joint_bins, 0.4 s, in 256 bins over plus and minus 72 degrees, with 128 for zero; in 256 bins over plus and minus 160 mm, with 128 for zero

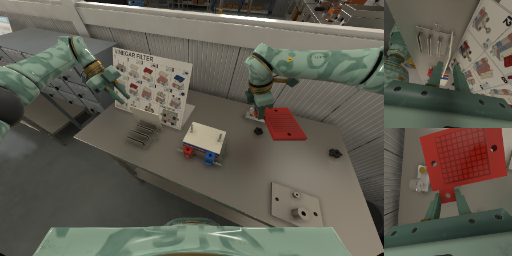R joints 106 39 -106 98 -135 118 108, 501 -265 150, 1 -35 -94, -100 0 -1, 31. L joints 91 37 -83 45 -104 118 -143, 581 291 154, -19 -50 -85, 93 -38 1, 26. Torso joints 333. Base. Head 0 52. Camera 143 0 512, 61 0 -79, 0 -100 0

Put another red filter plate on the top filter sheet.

130 109 133 145 129 131 131 0 128 128 128 128 128 128 128 60 128 128 128 128 128 128
